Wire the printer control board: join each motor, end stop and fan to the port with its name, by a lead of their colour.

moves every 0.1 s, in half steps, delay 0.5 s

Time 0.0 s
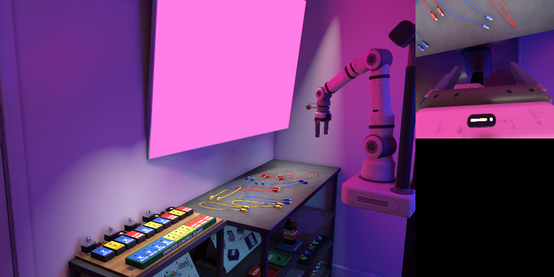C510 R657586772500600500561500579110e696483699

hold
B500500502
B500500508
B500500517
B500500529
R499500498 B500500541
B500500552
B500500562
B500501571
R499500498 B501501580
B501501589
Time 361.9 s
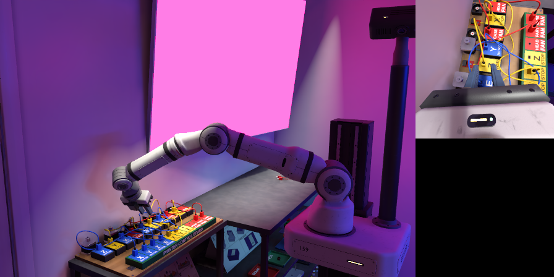C510 R438636612526577559595492469030e506550562

R526470500482472484500
R527470502482470484500
R525472503482470484500
R527474504483470485500
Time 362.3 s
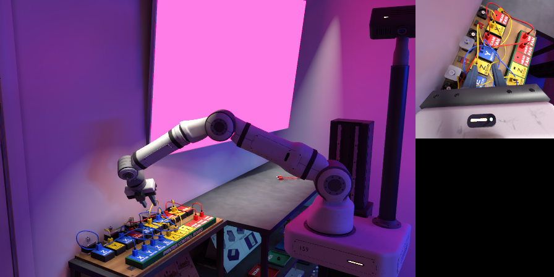C510 R443627610524580555597475495031e512537562

R526476507484468487500
R527476509484468487500
R529478510484468487500
R528480513486468488500
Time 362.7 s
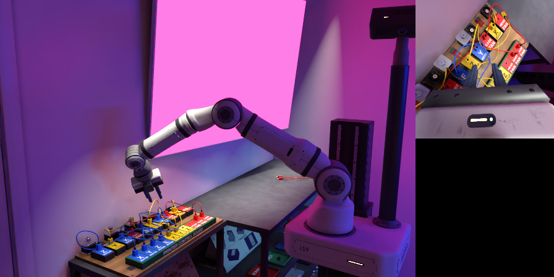C510 R449621611522584549591465520031e518528564

R527482514486466488500
R528482516487466487500
R528484519488466489500
R529486520488466489500
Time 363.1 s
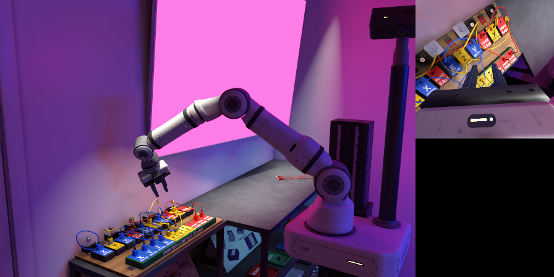C510 R455615612520588543580460545031e524520565

R530488522488466489500
R530492525488464489500
R528492526490464490500
R531494529491464489500
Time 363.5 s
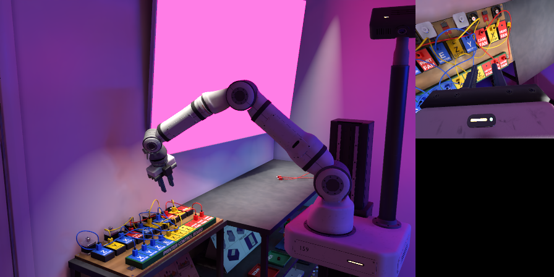C510 R460612615518590539564459565031e528515567

R529494530491464489500
R529496533493464491500
R530498535493464491500
R530500535493464491500
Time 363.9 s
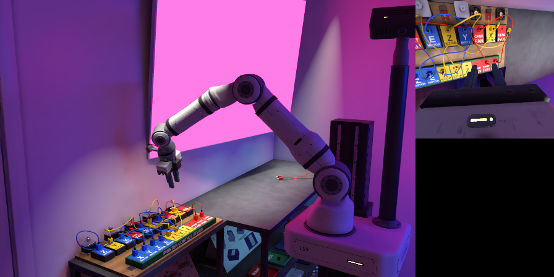C510 R466610620515592536541461582031e534511569

R530502535494464489500
R527502534495464491500
R527502534495464491500
R525504534495464491500
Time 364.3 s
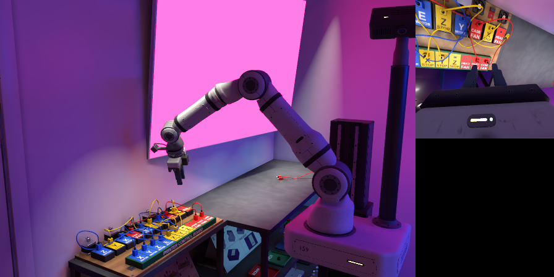C510 R473609626513593533515465593031e539508573

R522508534495462491500
R518510532495462491500
R516510533497464493500
R513512533497464493500
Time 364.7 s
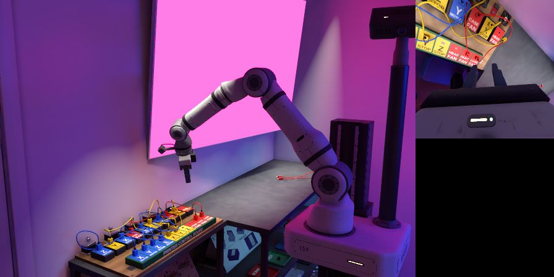C510 R479609634511594532487470594031e543506576

R511514530498462491500
R508516529498462491500
R507518528498462491500
R502520529499462493500
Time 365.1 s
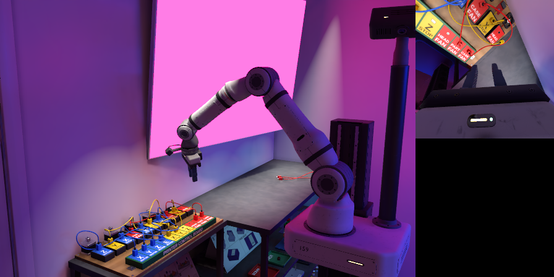C510 R484610641508595531459475588031e546505580

R500520528499464493500
R497522525499464493500
R494524525499462493500
R492528525499462493500
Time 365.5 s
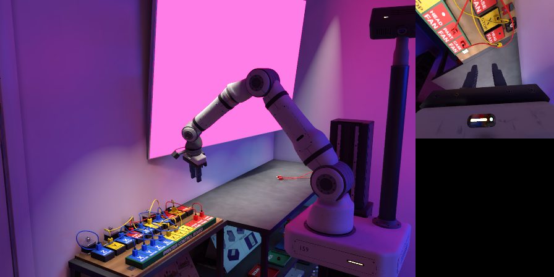C510 R487613648506595530435480573031e547507583

R489530524499462493500
R487530523501462494500
R485530522501462494500
R487532523502464493500
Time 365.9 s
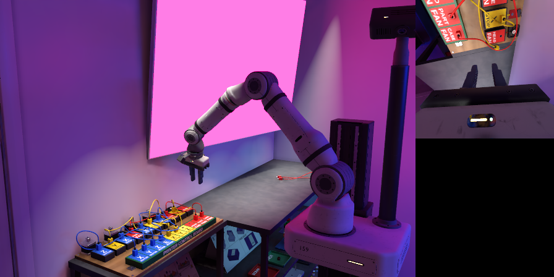C510 R487618653503595530416485553031e546509587

R486532524502464493500
R486532521503462495500
R485532522503462495500
R485540522505464493500
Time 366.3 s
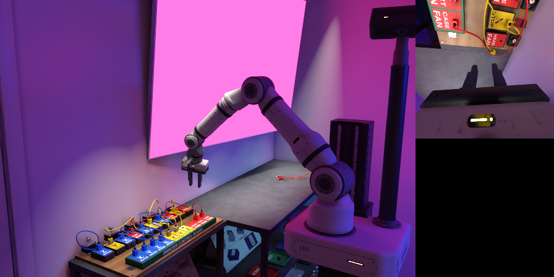C510 R485624659499595530404490527031e543514592

R486550521503466495500
R491554515502476496500
R498550507502488499500
R498530501
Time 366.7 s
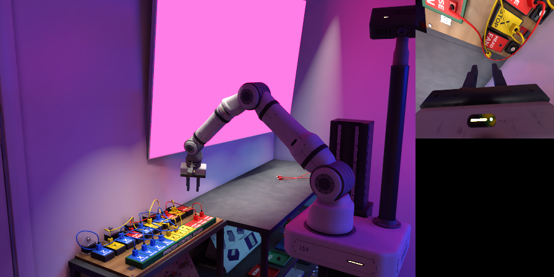C510 R482631664495595531400495499031e541519596

hold
hold
hold
hold
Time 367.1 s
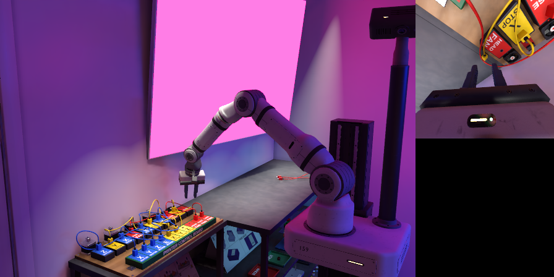C510 R479641668492595531403500475031e537527601

R490502516506502501493
R480502529510504503500
R483502521
R493502508503502500500
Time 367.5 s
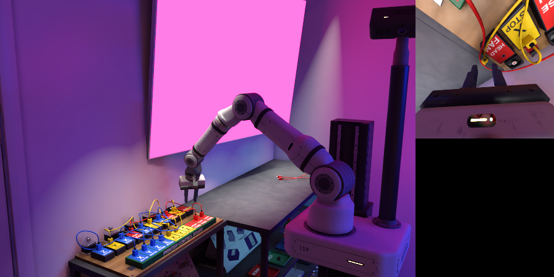C510 R479645668491595531404500474031e536529602

R498508504503500500500
R495518507503500500500
R496526508
R500528503
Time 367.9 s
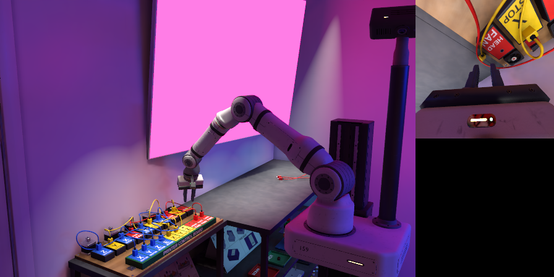C510 R476646672491593535403500475024e535531602

R504526502
R507524502
R508522501
R508520501
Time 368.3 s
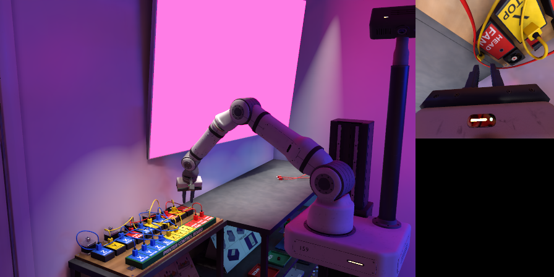C510 R475648673491593537403500476024e534533603

hold
R500504500
hold
hold
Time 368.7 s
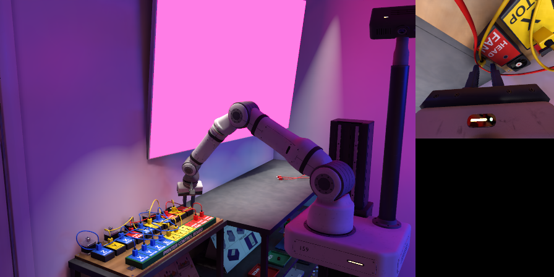C510 R476654674491593537403500476024e533537605

hold
R500500500500500500476
hold
hold
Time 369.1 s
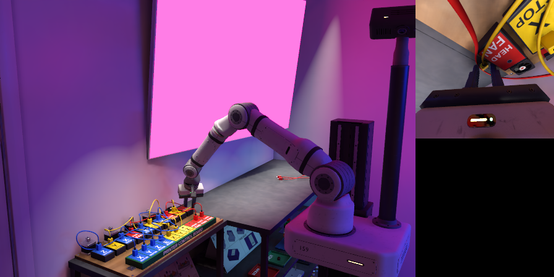C510 R477656674491593537403500476024e533538606

hold
hold
hold
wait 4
R500472500
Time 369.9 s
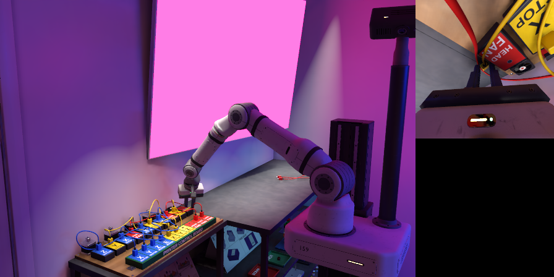C510 R477656674491593537403500476019e533538606

R500442500500502503500
R502424496497512510500
R501428492494520518500
R498438491493526523500
R500450490492528525500
R500456490492528525500
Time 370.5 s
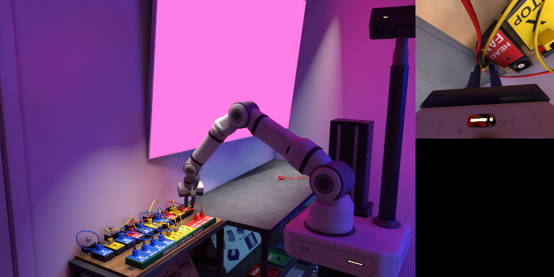C510 R477652674491592537403500476019e533537605

R500456490492528525500
R500456490492528525500
R498456491492528525500
R497458490492528525500
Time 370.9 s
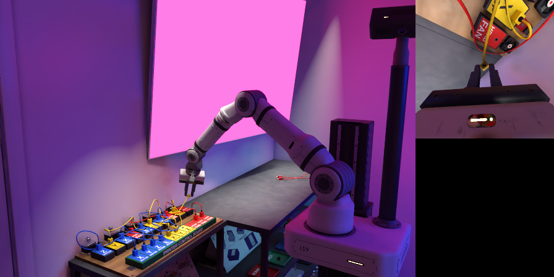C510 R477638672483592536401485492019e539526602

R498460488492528525500
R499460486492528525500
R499460486492528525500
R499462483492528525500
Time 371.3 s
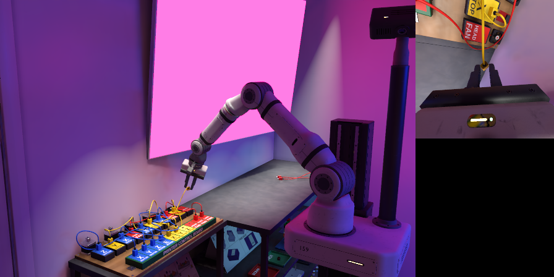C510 R477629670474590535406467513019e544519599

R499464483490528523500
R499464480490528523500
R498466478489528524500
R498468476489526524500
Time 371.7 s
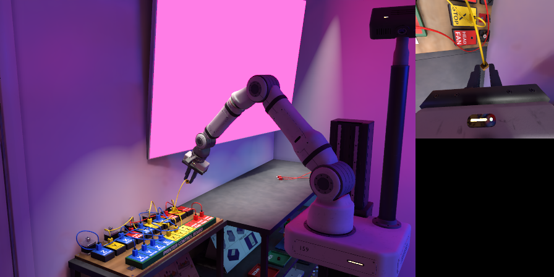C510 R476620668465586536419452535019e549512595

R498470476487526523500
R499472473487528523500
R499474470487528523500
R499476467487528523500
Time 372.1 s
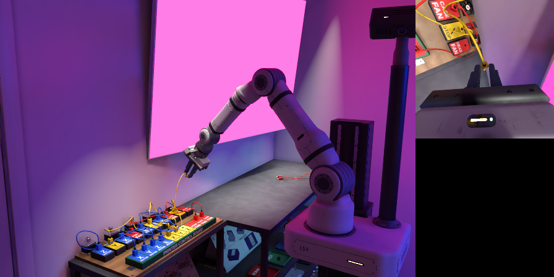C510 R476612664457582538438443554019e553506590

R498478466486528521500
R497482461486528521500
R498484458486528521500
R498488453483526521500
